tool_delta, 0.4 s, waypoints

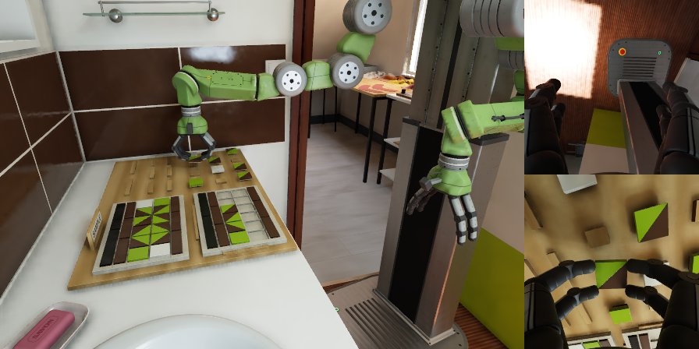R -227 403 1028, -1 100 -1, 100 1 2, 34, tips 18 -26 130, 18 24 130, -18 25 130, -18 -25 130. L 428 450 700, 0 100 0, -41 0 91, 126, tips 18 74 147, 18 -74 147, -18 -74 147, -18 74 147. Base. Camera 456, -1 41 91, 100 2 0

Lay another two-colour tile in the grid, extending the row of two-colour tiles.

R410544497500497557486t500504499i500494498m500495498r500506498 L500500500500500500500 B500500500
